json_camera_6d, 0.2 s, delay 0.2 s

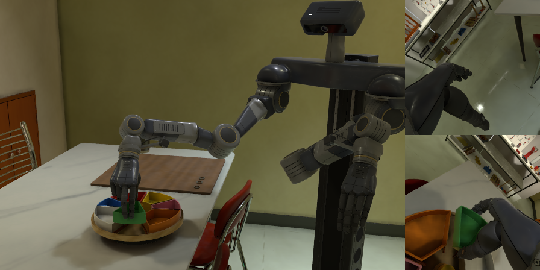R -204 207 1253, -1 97 24, -3 24 -97, 83, tips 15 -1 125, 23 97 126, 7 97 125, -10 43 56, -22 42 51. L 366 207 1089, -1 97 25, 51 -21 83, 96, tips 15 12 123, 21 -106 124, 4 -106 125, -12 -107 122, -28 -104 102. Base. Camera 627, 1 -97 -25
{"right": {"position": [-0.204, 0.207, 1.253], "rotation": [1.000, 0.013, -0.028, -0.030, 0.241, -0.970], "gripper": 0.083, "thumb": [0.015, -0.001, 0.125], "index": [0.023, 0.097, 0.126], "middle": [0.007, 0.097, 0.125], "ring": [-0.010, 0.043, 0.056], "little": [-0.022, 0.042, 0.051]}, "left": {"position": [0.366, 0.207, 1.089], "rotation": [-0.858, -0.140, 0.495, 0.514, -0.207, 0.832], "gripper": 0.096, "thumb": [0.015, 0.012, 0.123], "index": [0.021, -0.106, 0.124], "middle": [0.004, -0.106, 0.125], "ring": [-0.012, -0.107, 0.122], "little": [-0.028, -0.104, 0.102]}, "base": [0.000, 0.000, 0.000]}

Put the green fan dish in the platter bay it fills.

{"right": {"position": [-0.202, 0.212, 1.255], "rotation": [1.000, 0.012, -0.028, -0.030, 0.241, -0.970], "gripper": 0.068, "thumb": [0.014, 0.016, 0.126], "index": [0.023, 0.091, 0.127], "middle": [0.007, 0.086, 0.125], "ring": [-0.011, 0.042, 0.056], "little": [-0.021, 0.041, 0.052]}, "left": {"position": [0.365, 0.207, 1.089], "rotation": [-0.858, -0.140, 0.495, 0.514, -0.207, 0.832], "gripper": 0.096, "thumb": [0.015, 0.012, 0.123], "index": [0.021, -0.106, 0.124], "middle": [0.004, -0.106, 0.125], "ring": [-0.012, -0.107, 0.122], "little": [-0.028, -0.104, 0.102]}, "base": [0.000, 0.000, 0.000]}
